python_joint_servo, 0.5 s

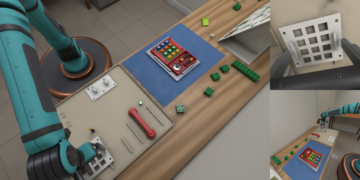R joints 32 15 93 4 72 -18, 691 -375 41, 2 7 -100, 27 96 7, 110. Camera 846 -274 646, -27 33 -91, 81 59 -3
arm.servo_j([0.559, 0.268, 1.630, 0.074, 1.263, -0.310])
arm.gripper.move(0.110)

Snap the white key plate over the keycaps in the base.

arm.servo_j([0.559, 0.274, 1.650, 0.075, 1.236, -0.313])
